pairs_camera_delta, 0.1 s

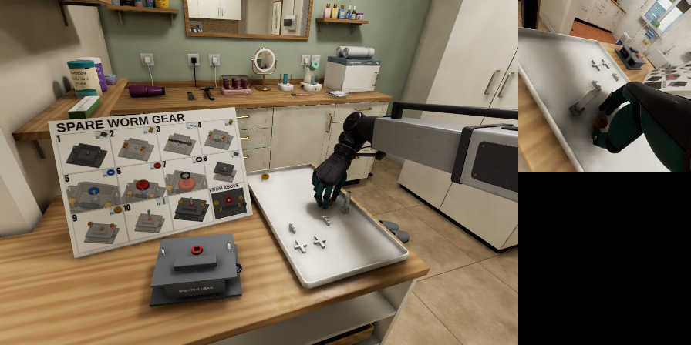R 205 83 751, -4 87 49, -75 30 -59, 38, tips 14 21 122, 24 74 123, 6 74 123, -9 31 78, -18 32 70. Base. Camera 1297, 4 -87 -50

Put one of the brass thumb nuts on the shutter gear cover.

position x=+0 y=+0 z=+0 grip=-10 thumb thumb_x=+1 thumb_y=+5 thumb_z=+0 index index_x=+0 index_y=-5 index_z=+0 middle middle_x=+0 middle_y=-3 middle_z=+0 ring ring_x=+0 ring_y=+0 ring_z=-1 little little_x=+1 little_y=+0 little_z=+0
